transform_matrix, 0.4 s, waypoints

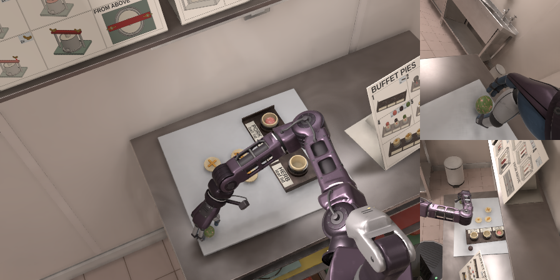R 427 -260 39, 0 0 -100, 66 76 0, 47, tips 13 9 105, 20 70 105, 5 69 106, -8 34 56, -18 33 50. Base. Camera 239 305 1374, 14 -55 -83, -99 -12 -9
matrix: -0.756 0.655 0.001 0.427 0.655 0.756 -0.002 -0.260 -0.002 -0.001 -1.000 0.039; gripper: 0.047; thumb: 0.013 0.009 0.105; index: 0.020 0.070 0.105; middle: 0.005 0.069 0.106; ring: -0.008 0.034 0.056; little: -0.018 0.033 0.050
base: 0.000 0.000 0.000

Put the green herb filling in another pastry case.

matrix: -0.752 0.660 -0.001 0.427 0.660 0.752 -0.002 -0.260 -0.001 -0.002 -1.000 0.039; gripper: 0.020; thumb: 0.013 0.022 0.105; index: 0.020 0.056 0.105; middle: 0.005 0.055 0.106
